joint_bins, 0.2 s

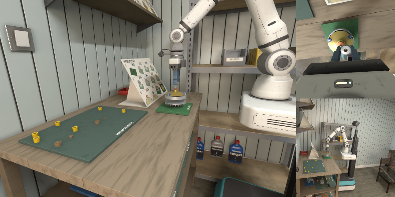R joints -17 17 119 0 44 -167, 477 130 984, -1 -1 -100, 9 -100 0, 31. Torso joints 507. Base. Camera 185 911 1117, 50 -83 -26, -86 -51 -2

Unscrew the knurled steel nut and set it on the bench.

148 132 130 129 122 140 51 128 128 128 128
